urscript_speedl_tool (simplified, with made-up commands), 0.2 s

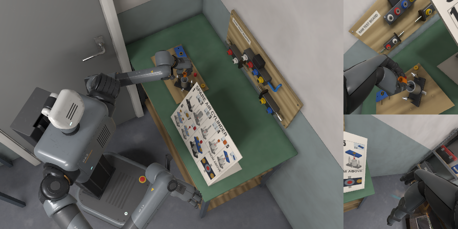R 3 1449 290, 0 100 0, 91 0 -41, 96, tips 17 -13 122, 29 106 124, 6 107 125, -18 107 121. L 7 1600 939, 0 100 0, -90 0 -44, 14, tips 17 -31 124, 25 -61 125, 6 -62 124, -14 -43 57. Camera 1745, -3 91 40, 100 4 0

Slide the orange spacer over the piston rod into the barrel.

right: speedl(in_tool([0.000, 0.000, 0.000, 0.00, 0.00, 0.00]), a=5)
right: rq_move(0)
right: set_thumb([0.000, 0.000, 0.000])
right: set_index([0.000, 0.000, 0.000])
right: set_middle([0.000, 0.000, 0.000])
right: set_ring([0.000, 0.000, 0.000])
left: speedl(in_tool([-0.003, 0.001, 0.036, 0.00, 0.00, 0.00]), a=5)
left: rq_move(255)
left: set_thumb([0.000, 0.000, 0.000])
left: set_index([0.000, 0.000, 0.000])
left: set_middle([0.000, 0.000, 0.000])
left: set_ring([0.000, 0.000, 0.000])
